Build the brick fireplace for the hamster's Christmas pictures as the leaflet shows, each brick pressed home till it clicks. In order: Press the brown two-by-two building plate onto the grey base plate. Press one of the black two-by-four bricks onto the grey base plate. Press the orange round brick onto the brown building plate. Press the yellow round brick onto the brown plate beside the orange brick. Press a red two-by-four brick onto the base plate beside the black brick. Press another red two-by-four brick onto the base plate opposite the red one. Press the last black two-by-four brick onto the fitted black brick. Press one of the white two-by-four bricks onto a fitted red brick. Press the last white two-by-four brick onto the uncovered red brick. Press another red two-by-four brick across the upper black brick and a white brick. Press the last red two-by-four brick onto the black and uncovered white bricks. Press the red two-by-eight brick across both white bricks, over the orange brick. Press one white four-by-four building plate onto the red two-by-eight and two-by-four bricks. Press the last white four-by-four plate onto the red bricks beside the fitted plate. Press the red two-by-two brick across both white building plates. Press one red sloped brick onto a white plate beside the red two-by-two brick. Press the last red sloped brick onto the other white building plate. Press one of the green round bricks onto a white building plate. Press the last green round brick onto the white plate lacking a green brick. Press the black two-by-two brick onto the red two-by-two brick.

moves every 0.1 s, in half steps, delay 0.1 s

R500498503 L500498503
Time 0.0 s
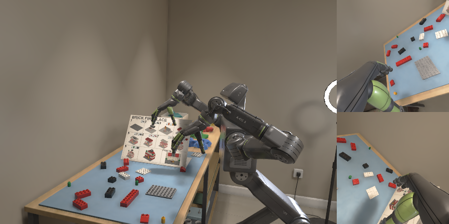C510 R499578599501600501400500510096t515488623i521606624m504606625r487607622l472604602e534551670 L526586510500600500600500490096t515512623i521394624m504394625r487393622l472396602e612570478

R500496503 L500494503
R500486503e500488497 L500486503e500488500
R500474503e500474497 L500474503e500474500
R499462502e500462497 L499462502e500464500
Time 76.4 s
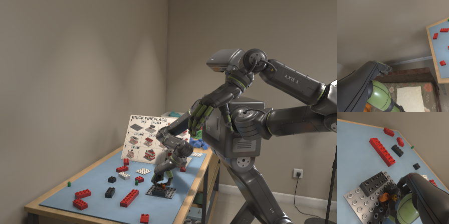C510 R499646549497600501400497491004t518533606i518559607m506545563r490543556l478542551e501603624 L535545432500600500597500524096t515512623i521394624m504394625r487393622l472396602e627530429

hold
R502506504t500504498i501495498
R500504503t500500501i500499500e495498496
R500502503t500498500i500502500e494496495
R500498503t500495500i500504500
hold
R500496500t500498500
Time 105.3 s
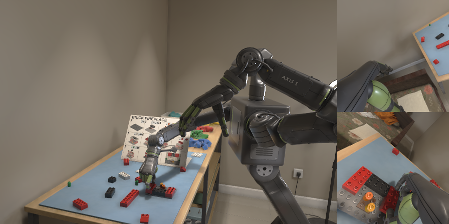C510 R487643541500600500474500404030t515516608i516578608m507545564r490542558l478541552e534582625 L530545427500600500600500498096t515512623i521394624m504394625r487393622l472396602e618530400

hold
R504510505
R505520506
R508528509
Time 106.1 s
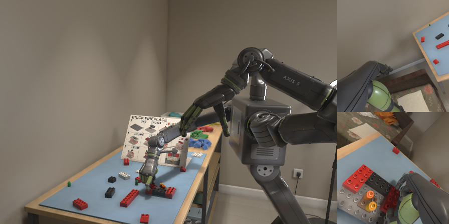C510 R487644541498600500473499404030t515517607i516579607m507545564r490542558l478541552e535583625 L530545427500600500600500498096t515512623i521394624m504394625r487393622l472396602e618530400

R510544510516500492500
R510542513513500493500
hold
hold
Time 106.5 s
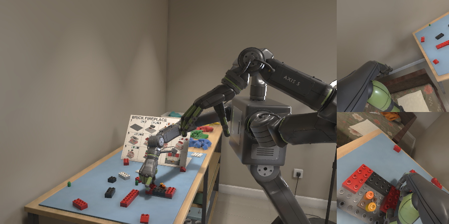C510 R487645541500600505473504404030t515517607i516579605m507545564r490542558l478541552e533583623 L531545427500600500600500498096t515512623i521394624m504394625r487393622l472396602e618530400

hold
R510528510
R506514505509498494500t501502500i500497502
R505502504t500501500i500499501e489488492
R504492501t500499500i500501502
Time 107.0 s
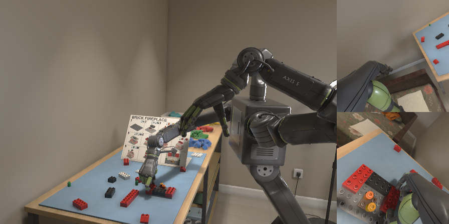C510 R487644541501600506473506404031t515516607i516579605m507545564r490542558l478541552e533582623 L530545427500600500600500498096t515512623i521394624m504394625r487393622l472396602e618530400

R503488500503500500500t499497501i499502505
R503486500t499495503i500502505
R502482501i500503505
R500480503t500497503i500501501m500499502r500499502l500499501
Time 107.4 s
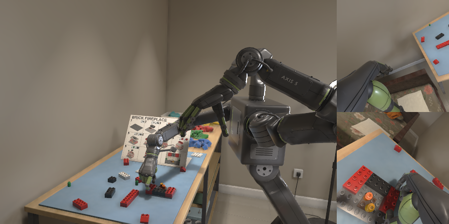C510 R487643541502600508473509404034t514514609i515581610m507545564r490542558l478541552e532580623 L530545427500600500600500498096t515512623i521394624m504394625r487393622l472396602e618530400

Rt500499502i499500501m500499505
Rt501500501m500500506r500497504l501497503
R502498501m500500506l501499505
Ri500500501m500500505r500499503
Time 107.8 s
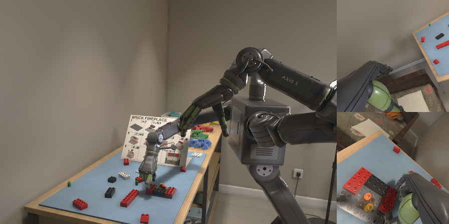C510 R487640541502600509473509404037t514511611i515582611m507544568r490541559l478540553e531579623 L530545427500600500600500498096t515512623i521394624m504394625r487393622l472396602e618530400

R502496501t501506495i501494495r500501505l500500504
R496486499500502500500t502512495i502488496
R488476499500506500500t502511496i502489497
R477480497499516502500t502511498i501494499
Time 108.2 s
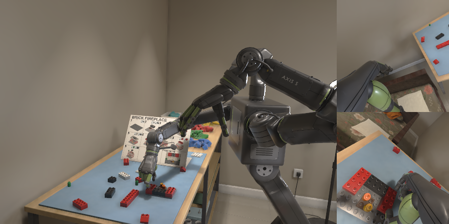C510 R486639541502600509473509404027t516517608i516576608m507544574r490540566l479539559e531579623 L530545427500600500600500498096t515512623i521394624m504394625r487393622l472396602e618530400

R467490497497526500500i501494500
R462498496497532500500t499496500i500498499r500500499
R460500497499534502500t499496500i500497500r499500500
R459500494498534503500t500500501
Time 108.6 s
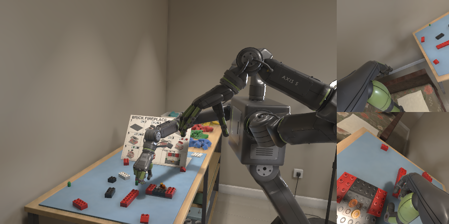C510 R480637540504600507457508410014t517526606i517567608m507544574r490540566l479539559e530578621 L530545427500600500600500498096t515512623i521394624m504394625r487393622l472396602e618530400

R459498494498534503500t500503500
R461500495498536503500t501504500
R460500497499536502500t500501499i500498499r501500499
R461500495499534502500t500502500i500499500r501500500e487498475
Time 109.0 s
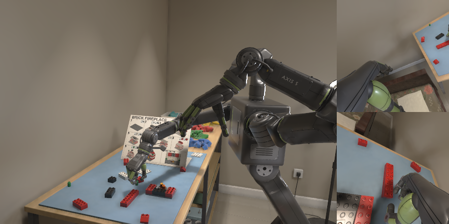C510 R470637538504600505435506424014t517526607i517566608m507544574r489540566l478539559e528579617 L530545427500600500600500498096t515512623i521394624m504394625r487393622l472396602e618530400

R461498495499534504500t500501499i500498499r500501499
R459498494499534504500t500501500i500501500r500501500
R461500495498536503500
R461500495498536503500r500500501
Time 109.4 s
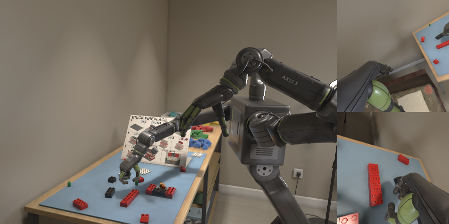C510 R461638537504600503418505443011t517528606i518565607m507544574r490540565l478539559e525579611 L530545427500600500600500498096t515512623i521394624m504394625r487393622l472396602e618530400

R461498495500534503500
R461498495500534503500
R461498495499534504500
R461500495499534504500
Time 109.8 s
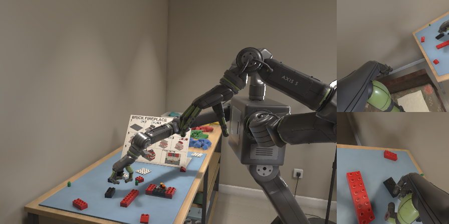C510 R452638535503600501406503467012t517528606i518566607m507544574r490540566l478539559e522580603 L530545427500600500600500498096t515512623i521394624m504394625r487393622l472396602e618530400

R461498495500534503500
R464498495500534503500
R466500495500530503500
R477508497500522503500
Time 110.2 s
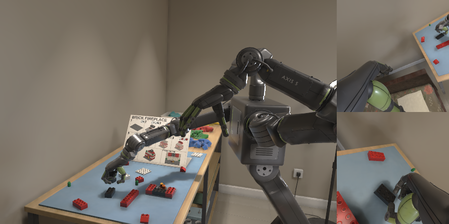C510 R444638534502600500401502489012t517528606i518566607m507544574r490540566l478539559e520581592 L530545427500600500600500498096t515512623i521394624m504394625r487393622l472396602e618530400

R488510499500514503500
R499508502
hold
R502498501500500500500
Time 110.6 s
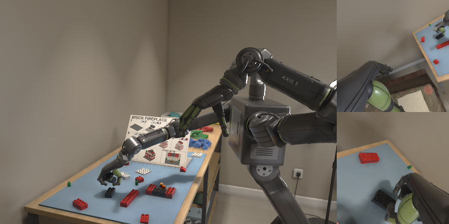C510 R440640533500600500400500504012t517528606i518566607m507544574r490540566l478539559e520581586 L530545427500600500600500498096t515512623i521394624m504394625r487393622l472396602e618530400

R502498501
hold
R502500501
R504510498
